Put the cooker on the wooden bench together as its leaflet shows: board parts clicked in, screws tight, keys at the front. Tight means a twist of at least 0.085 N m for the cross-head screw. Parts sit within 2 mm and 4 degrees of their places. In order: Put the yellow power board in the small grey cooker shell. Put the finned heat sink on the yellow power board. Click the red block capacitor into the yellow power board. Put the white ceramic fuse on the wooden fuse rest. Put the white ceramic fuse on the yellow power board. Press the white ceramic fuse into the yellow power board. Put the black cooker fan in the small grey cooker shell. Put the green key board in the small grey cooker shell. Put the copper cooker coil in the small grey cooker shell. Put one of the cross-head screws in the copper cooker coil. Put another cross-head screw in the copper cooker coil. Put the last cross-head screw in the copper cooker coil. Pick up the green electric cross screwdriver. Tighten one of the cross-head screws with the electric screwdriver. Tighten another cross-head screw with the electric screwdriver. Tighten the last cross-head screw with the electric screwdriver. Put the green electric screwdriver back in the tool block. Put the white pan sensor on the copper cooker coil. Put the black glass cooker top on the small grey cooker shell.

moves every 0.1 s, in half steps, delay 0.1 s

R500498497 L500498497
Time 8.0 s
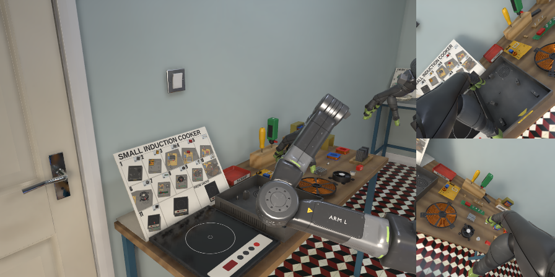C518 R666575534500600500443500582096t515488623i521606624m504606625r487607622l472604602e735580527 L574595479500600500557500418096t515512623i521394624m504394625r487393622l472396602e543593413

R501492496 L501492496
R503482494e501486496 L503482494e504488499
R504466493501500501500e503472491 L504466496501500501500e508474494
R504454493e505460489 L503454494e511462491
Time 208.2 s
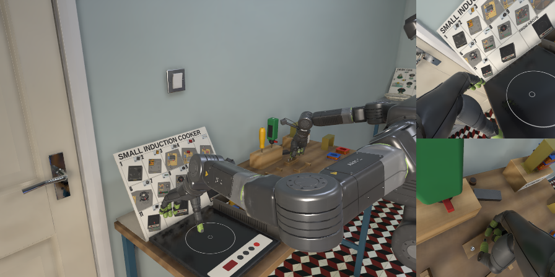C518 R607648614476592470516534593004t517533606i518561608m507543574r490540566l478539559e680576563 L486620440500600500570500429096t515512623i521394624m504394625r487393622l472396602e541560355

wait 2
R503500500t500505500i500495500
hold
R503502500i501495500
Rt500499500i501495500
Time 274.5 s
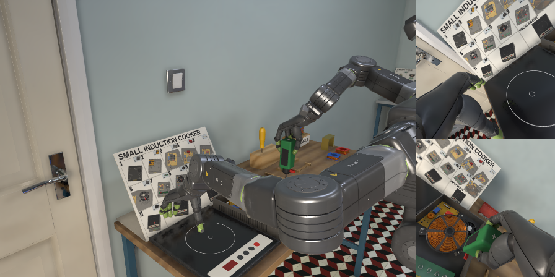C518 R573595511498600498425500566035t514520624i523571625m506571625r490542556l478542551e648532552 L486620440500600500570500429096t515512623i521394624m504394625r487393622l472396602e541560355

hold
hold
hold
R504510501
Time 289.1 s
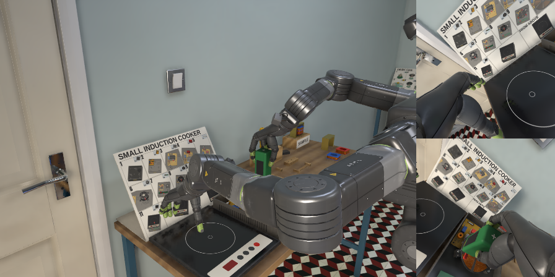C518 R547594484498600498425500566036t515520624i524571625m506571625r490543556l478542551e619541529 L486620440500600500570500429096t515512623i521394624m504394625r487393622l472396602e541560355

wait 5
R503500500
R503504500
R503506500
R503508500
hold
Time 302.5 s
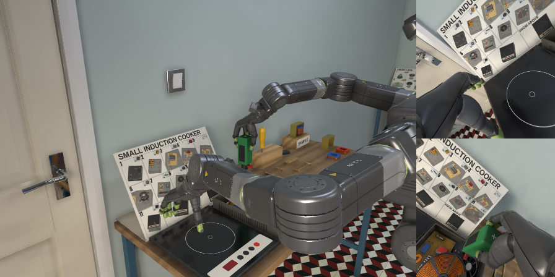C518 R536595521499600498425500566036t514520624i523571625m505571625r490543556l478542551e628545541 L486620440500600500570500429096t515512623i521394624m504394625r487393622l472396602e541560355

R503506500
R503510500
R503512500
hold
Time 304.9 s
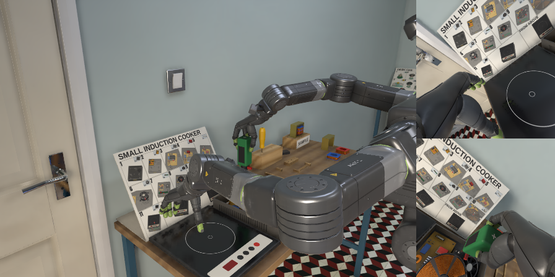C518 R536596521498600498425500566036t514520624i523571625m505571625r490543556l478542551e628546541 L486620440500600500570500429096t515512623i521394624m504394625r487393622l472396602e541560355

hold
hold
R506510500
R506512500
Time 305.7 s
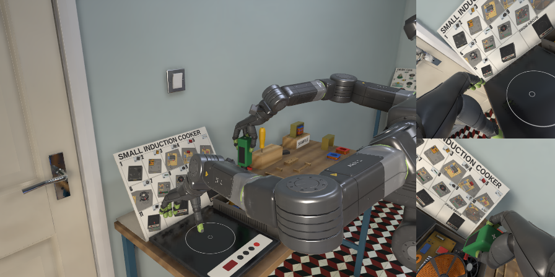C518 R536596521498600498425500566036t514520624i523571625m505571625r490543556l478542551e628546541 L486620440500600500570500429096t515512623i521394624m504394625r487393622l472396602e541560355

hold
R503512500
hold
hold
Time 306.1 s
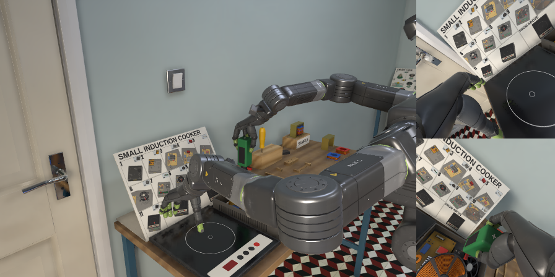C518 R536597521498600498425500566036t514520624i523571625m505571625r490543556l478542551e628546541 L486620440500600500570500429096t515512623i521394624m504394625r487393622l472396602e541560355

hold
hold
hold
hold
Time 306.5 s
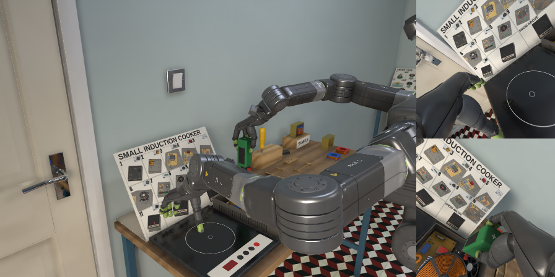C518 R536597521498600498425500566036t514520624i524570625m505571625r490543556l478542551e628546541 L486620440500600500570500429096t515512623i521394624m504394625r487393622l472396602e541560355

hold
R504510501
Rt507535488m500483494
hold
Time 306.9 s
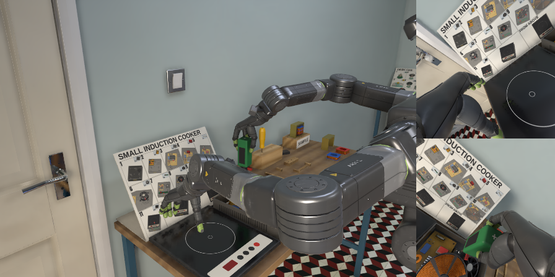C518 R536597521498600498425500566036t513520624i524570625m506572625r490543556l478542551e628546541 L486620440500600500570500429096t515512623i521394624m504394625r487393622l472396602e541560355

hold
R506512500
Rt514535488m498480493
hold
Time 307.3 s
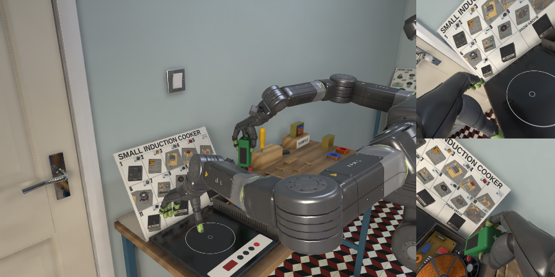C518 R536597521498600498424500565035t506520623i525567625m508573625r490544556l478542551e628546541 L486620440500600500570500429096t515512623i521394624m504394625r487393622l472396602e541560355

Rt518536488i497486495
hold
Rt520536488
hold
R504508501t521537488
R504506501t522537487
R504502501500496497500
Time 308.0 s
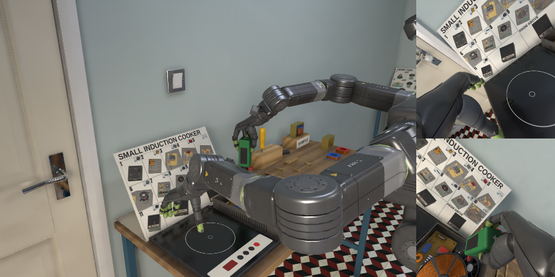C518 R536597521498600498424500564035t507520624i525568625m508573625r490544556l478542551e628546541 L486620440500600500570500429096t515512623i521394624m504394625r487393622l472396602e541560355

R504500501499482499500t523537487
R503498503500468500500
R504498501500458500500
R503496500500458500500
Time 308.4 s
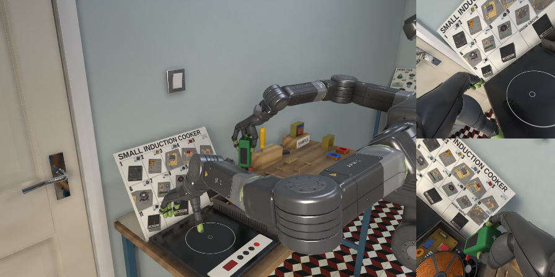C518 R536597521499600498415500553036t512519624i524569625m507572625r490543556l478542551e630547543 L486620440500600500570500429096t515512623i521394624m504394625r487393622l472396602e541560355

R501494499500462500500e514504511
R501494499499472501500i497482495m499484494
R503494497t507537487
hold
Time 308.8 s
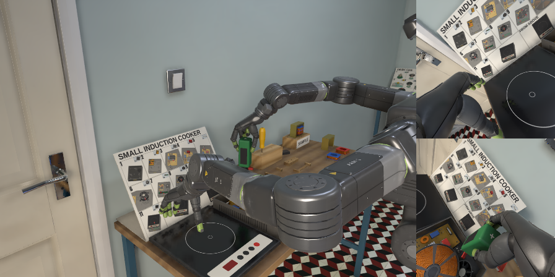C518 R536597521500600498404500527035t523519624i523570625m506569625r490543556l478542551e634549546 L486620440500600500570500429096t515512623i521394624m504394625r487393622l472396602e541560355

R501494499500504500500t503536488m500486495
R503494500
Rt502536488i499482495
hold
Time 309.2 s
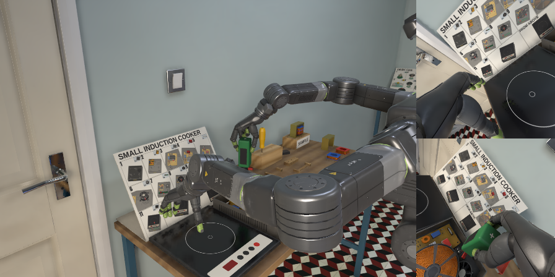C518 R536597521500600498404500526035t522520625i522571625m506569625r490543556l478542551e634549547 L486620440500600500570500429096t515512623i521394624m504394625r487393622l472396602e541560355

R503494500500498500500
R503492500500492500500t501536488
R503492500499486501500
R503494500499484501500t499536488
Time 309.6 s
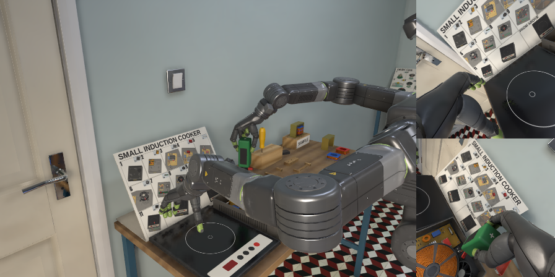C518 R536596521499600498402500521035t522520624i523571625m506569625r490543556l478542551e634550547 L486620440500600500570500429096t515512623i521394624m504394625r487393622l472396602e541560355

hold
R503498500500496500500t498536488
R503496500500498500500
hold
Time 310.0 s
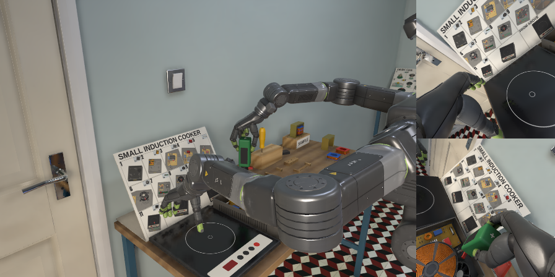C518 R536596521500600498401500516035t520520625i523571625m506570625r490543556l478542551e635550547 L486620440500600500570500429096t515512623i521394624m504394625r487393622l472396602e541560355

Rt498536488
hold
hold
R504494499
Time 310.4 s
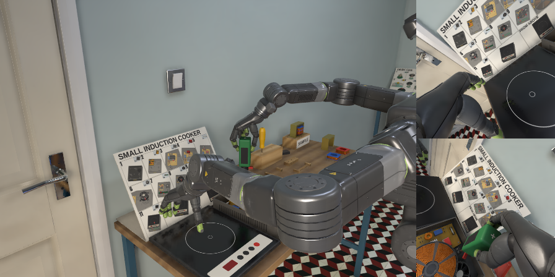C518 R536596521500600498401500516036t517520624i523571625m506571625r490543556l478542551e635550547 L486620440500600500570500429096t515512623i521394624m504394625r487393622l472396602e541560355

R504492499
R503488500
R503488500
R503490500t500535488i499482495m500483493
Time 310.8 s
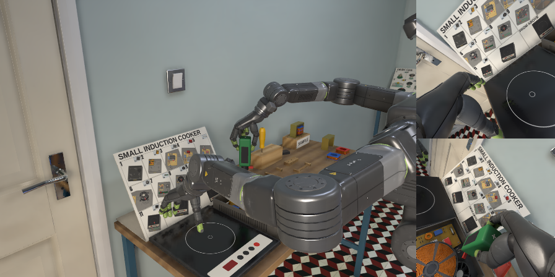C518 R536595521500600497401500516036t517520624i523571625m506571626r490543556l478542551e635550547 L486620440500600500570500429096t515512623i521394624m504394625r487393622l472396602e541560355

hold
hold
R503490500
R503470500
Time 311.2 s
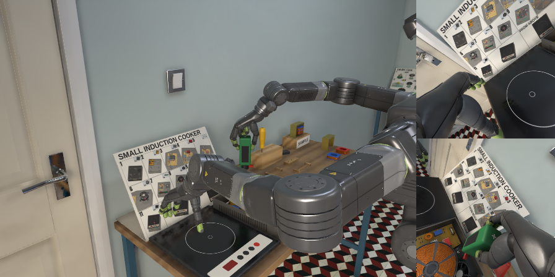C518 R536595521500600497401500516036t514520624i524571625m507572626r490543556l478542551e635550547 L486620440500600500570500429096t515512623i521394624m504394625r487393622l472396602e541560355

R509448505
R527446529500506500500e524468512
R553460557500512500500
R568476579500516500500
